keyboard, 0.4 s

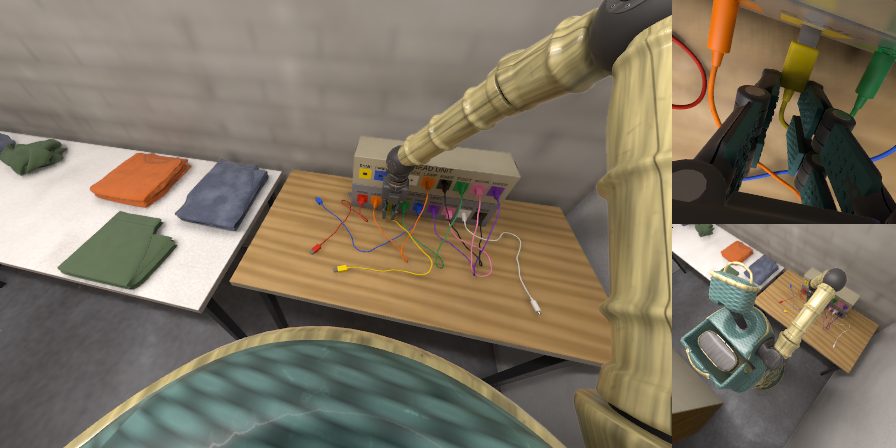R 194 638 612, 2 100 8, 98 -1 -21, 17. Base. Camera 702, 0 76 65, 100 0 0

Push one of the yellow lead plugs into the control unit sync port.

> d2 w9 x17
